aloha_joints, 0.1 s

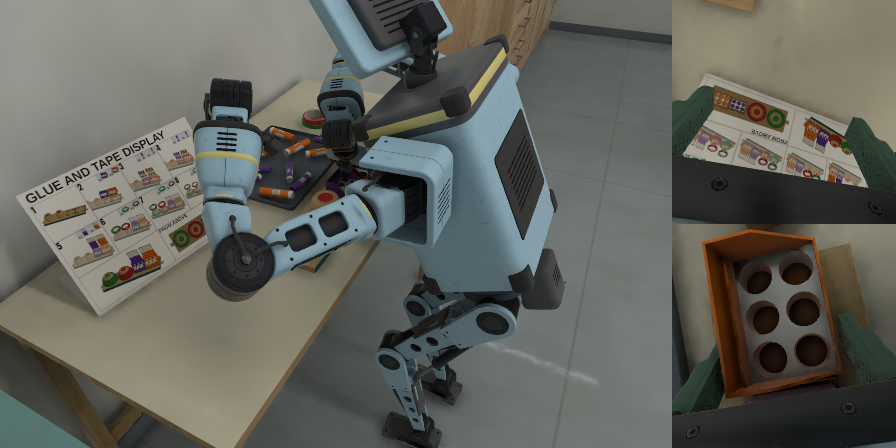R joints 133 6 -113 121 104 -95 19, 318 -103 47, 1 -55 -84, -100 -1 0, 85. L joints 113 69 -48 126 101 -115 57, 394 341 247, 20 0 -98, 0 100 0, 110. Torso joints 396. Base. Camera -203 968 833, 38 -67 -64, -88 -47 -3
[1.964, 1.206, -0.840, 2.192, 1.761, -2.006, 0.987, 1.00, 2.326, 0.097, -1.977, 2.115, 1.818, -1.655, 0.326, 0.77, 0.396, 0.000, 0.000, 0.000]

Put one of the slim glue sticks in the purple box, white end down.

[1.969, 1.204, -0.837, 2.191, 1.765, -2.010, 0.989, 1.00, 2.363, 0.110, -1.951, 2.126, 1.856, -1.669, 0.315, 0.77, 0.395, 0.000, 0.000, 0.000]
